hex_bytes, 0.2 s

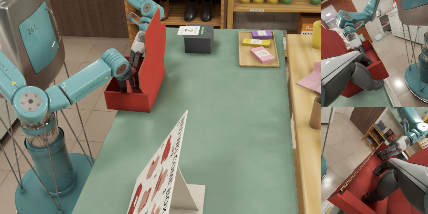R -169 813 1123, 6 100 -1, 22 -1 98, 75, tips 15 1 125, 21 91 126, 4 91 125. L -164 796 1278, -29 96 -4, 16 9 98, 37, tips 15 -21 124, 21 -73 125, 4 -72 125. Base. Camera 1690, -5 62 78, 100 7 0

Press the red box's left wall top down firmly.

8008008008008008006307FC8548008007B97FF7FD7CF7FD8008008008008008009E2800800800800800800800800800800800800
